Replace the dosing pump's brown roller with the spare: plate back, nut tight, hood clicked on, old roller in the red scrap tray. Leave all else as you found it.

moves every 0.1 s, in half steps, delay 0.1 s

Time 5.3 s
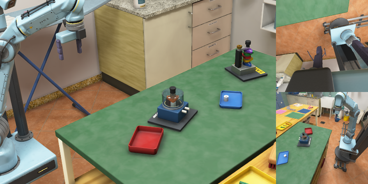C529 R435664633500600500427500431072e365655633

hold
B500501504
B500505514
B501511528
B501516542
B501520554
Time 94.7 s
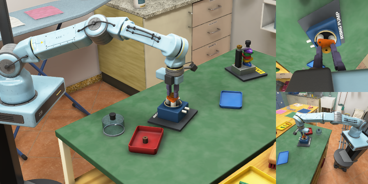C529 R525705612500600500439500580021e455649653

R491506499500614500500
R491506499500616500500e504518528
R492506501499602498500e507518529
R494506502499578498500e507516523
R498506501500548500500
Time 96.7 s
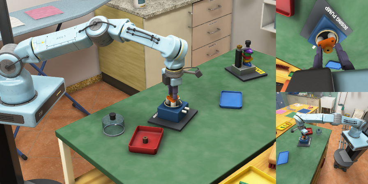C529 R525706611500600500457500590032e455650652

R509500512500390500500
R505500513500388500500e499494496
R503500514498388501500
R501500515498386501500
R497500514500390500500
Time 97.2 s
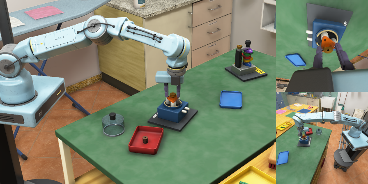C529 R528706615500600500400500495032e454647650

R494500513500388500500
R492500514498388501500
R489498511498390501500
R486498508500388500500
R486500503501390502500e487476494
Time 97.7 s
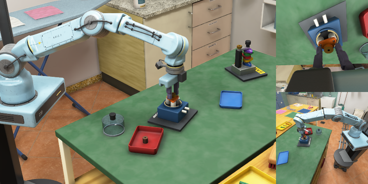C529 R525705618500600500455500411032e450639648

R485500501500388500500
R485500501500388500500
R485498495498388501500
R488500492498388501500
R488500492500390500500
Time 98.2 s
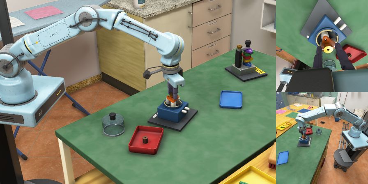C529 R522705618500600500555500417032e447633644

R491500488500390500500
R493500488500392500500
R497498486500392500500
R499498485500392500500
R504500488500404500500
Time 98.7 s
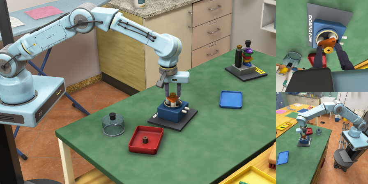C529 R520705614500600500600500505032e444631635

R510502492500422500500
R509502496500448500468
R504502499500478500500
R500500500
hold
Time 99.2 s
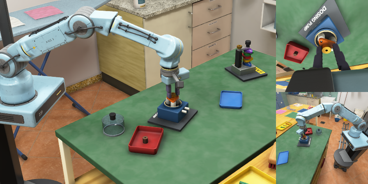C529 R521705613500600500585500553022e444633632

hold
hold
hold
hold
R499500503500526500500e503498514
R498500505500554500500
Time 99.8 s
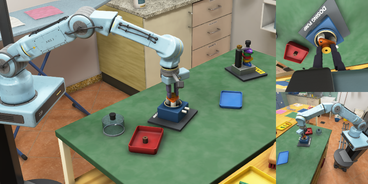C529 R521705613500600500586500551021e444633633

R497500508500578500500
R497500510500594500500
R499500509500604500500
R502500510502606499500
R504500509502608499500
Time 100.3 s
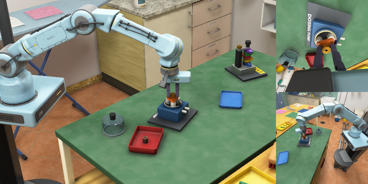C529 R521705615500600500596500471021e446633639

R505500509500610500500
R507500508500612500500
R508500505500612500500
R508500503500610500500e515518528
R509500501500612500500
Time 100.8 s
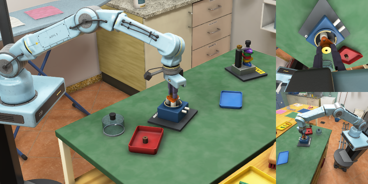C529 R523705617500600500524500403021e449636646

R508500499500612500500
R509500496500610500500
R507500495500610500500
R506500493499612498500
R506500493500612500500
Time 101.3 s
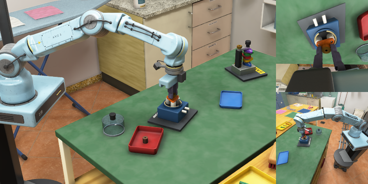C529 R526705616500600500427500431021e452642649

R503500492500612500500
R501500491500612500500
R499500492500610500500e508520510
R496500491499612498500e510518515
R495500491499612498500
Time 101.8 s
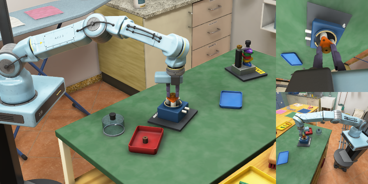C529 R526706614499600500402499519021e454647651

R493500492499612498500
R492500495499612498500
R492500495499612498500
R490500497499612498500
R489500500499612498500
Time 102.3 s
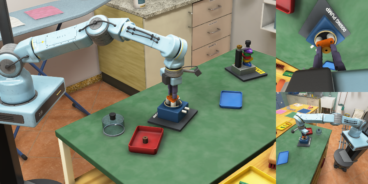C529 R524706612499600500478500598021e456651656

R492500501499600498500
R494500502500578500511
R496500501500546500500e501512515
R498500501499518498500
hold
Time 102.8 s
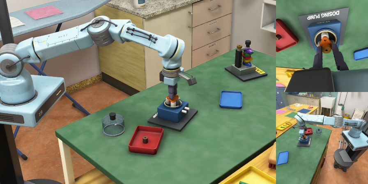C529 R522706612499600500545500589030e456653659

hold
hold
R502500495500474500500
R505500490500444500500
R507500491500416500500
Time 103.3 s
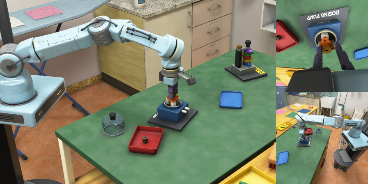C529 R523706611500600500535500594032e456652658

R512500498500398500500
R514500503500390500500
R514500503498388501500
R511498506498388501500
R511500511500390500500e499498487
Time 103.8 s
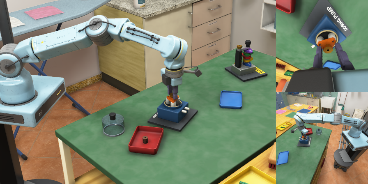C529 R525706611500600500450500587032e455650652

R509500512501390502500
R508500514499388503500
R503498514500388500500
R499498513500390500500
R495500515500386500500
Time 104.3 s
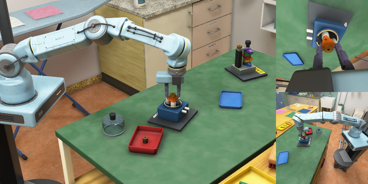C529 R528705614500600500400500500032e454648649

R495500515500388500500
R490500513500390500500
R488500509498388501500e488472502
R488500507498388501500e487474501
R487500505500388500500e486472492
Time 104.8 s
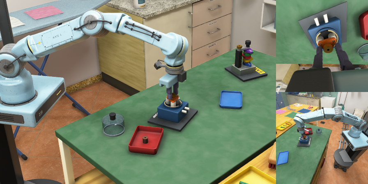C529 R525705618500600500460500408032e451639649

R485500499500388500500
R484500498500388500500
R485500495500388500500
R488500492500388500500
R489498489500388500500
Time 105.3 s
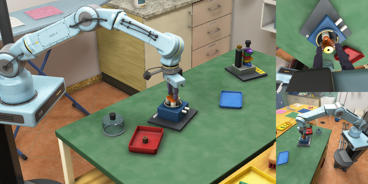C529 R521706617500600500561500420032e446633643

R491500488500390500500
R495500487500392500500
R499498485500392500500
R501500485500394500500e496504478
R505500490500408500500e500508483
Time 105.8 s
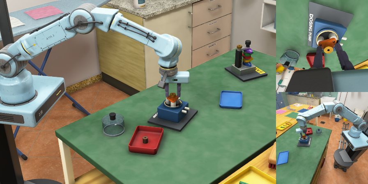C529 R520705615500600500600500501032e444631636

R509502496500428500468
R507502497500458500500
hold
R500500500500498500500
hold
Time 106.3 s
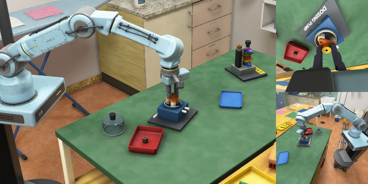C529 R521705613500600500585500553021e445634633

hold
hold
hold
R499500503500526500500
R498500505500556500500
R497500508500580500500
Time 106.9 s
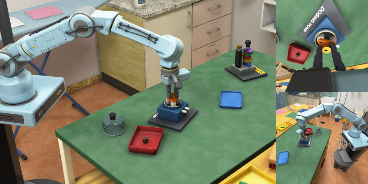C529 R521705613500600500591500541021e445633633

R497500510500594500500
R500500511500602500500
R502500510500604500500
R504500509500608500500
R505500509500612500500
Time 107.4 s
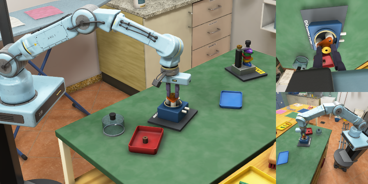C529 R521706616500600500588500453021e446633639

R507500508500612500500e512514532
R508500505500612500500e513518529
R510500503500610500500e512520525
R509500501500610500500
R510500498500610500500
